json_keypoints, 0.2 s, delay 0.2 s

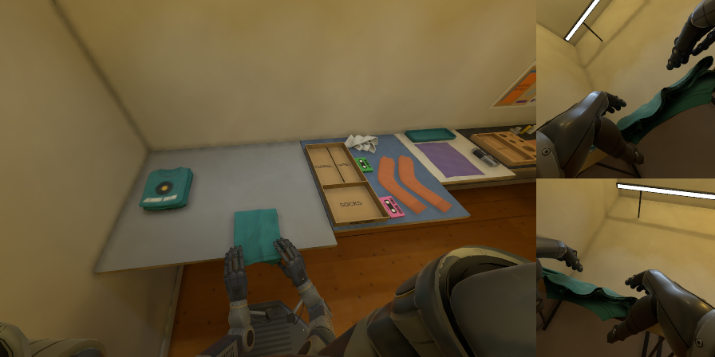R 341 -80 3, 81 50 -32, 37 0 93, 95, tips 15 -8 124, 21 102 126, 4 102 125, -12 102 122, -27 98 106. L 340 68 2, 93 3 -37, -37 0 -93, 94, tips 15 8 124, 21 -101 126, 4 -101 125, -13 -102 121, -28 -99 105. Base. Camera 108 -10 740, 65 -9 -76, -14 -99 0
{"right": {"points": [243.9, -139.4, 41.6, 319.3, -79.3, -49.9, 361.8, -79.8, 56.6], "thumb": [15.1, -8.0, 124.3], "index": [21.1, 101.6, 125.6], "middle": [3.9, 101.8, 125.2], "ring": [-12.5, 102.1, 121.6], "little": [-27.3, 97.6, 105.7]}, "left": {"points": [228.9, 64.3, 46.7, 319.2, 67.9, -50.6, 361.4, 67.6, 55.0], "thumb": [14.8, 7.7, 123.9], "index": [21.1, -100.9, 125.8], "middle": [3.8, -101.2, 125.5], "ring": [-12.8, -101.6, 121.2], "little": [-27.7, -99.1, 105.1]}, "base": [0.0, 0.0, 0.000]}

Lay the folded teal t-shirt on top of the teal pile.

{"right": {"points": [254.1, -138.1, 42.1, 329.6, -78.1, -49.5, 372.2, -78.7, 57.1], "thumb": [15.1, -8.1, 124.6], "index": [21.2, 101.6, 125.8], "middle": [4.2, 102.2, 125.2], "ring": [-12.5, 102.4, 121.3], "little": [-27.4, 101.3, 103.9]}, "left": {"points": [239.3, 63.7, 47.3, 329.5, 67.3, -50.1, 371.8, 67.0, 55.6], "thumb": [14.8, 7.8, 123.9], "index": [21.1, -100.1, 125.6], "middle": [3.9, -100.8, 125.4], "ring": [-12.8, -101.8, 121.2], "little": [-27.6, -101.2, 103.9]}, "base": [-0.1, 0.0, 0.000]}
